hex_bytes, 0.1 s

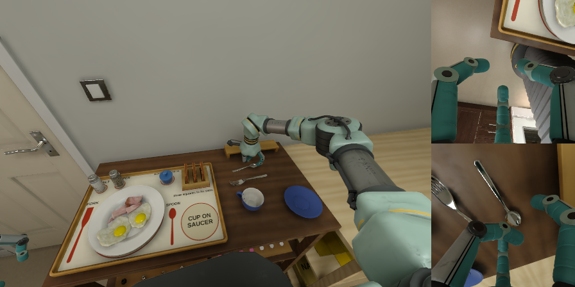R 159 596 566, 6 99 11, 69 -12 72, 63, tips 0 20 118, 43 25 148, -43 25 148. L -479 462 105, 0 100 1, 60 0 80, 44, tips 0 30 147, 26 -15 147, -26 -15 147. Base. Head -15 40. Camera 651, 0 65 76, 100 0 0

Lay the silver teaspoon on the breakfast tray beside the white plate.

8008008008008008009C68007F08087F07F77F68187FA7F6800800800800800800B12800800800800800800800800800800800800800800
